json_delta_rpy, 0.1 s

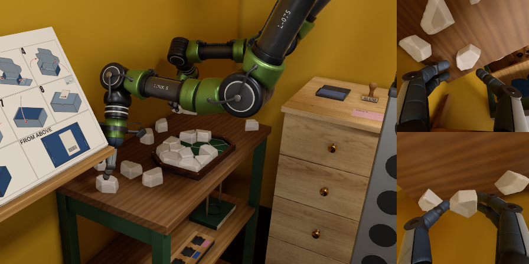R 648 -213 65, 21 -3 -98, 20 98 1, 48, tips 0 -33 145, 12 32 147, -12 32 147. L 568 306 70, 26 4 -97, -70 70 -16, 49, tips 0 33 146, 12 -33 146, -12 -32 146. Base. Camera -119 1072 641, 43 -80 -42, -87 -49 4

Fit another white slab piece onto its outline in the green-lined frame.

{"right": {"position": {"x": -6.9, "y": 5.0, "z": 5.0}, "rotation": {"roll": 3.0, "pitch": -1.7, "yaw": -8.7}, "grip": 0.26}}
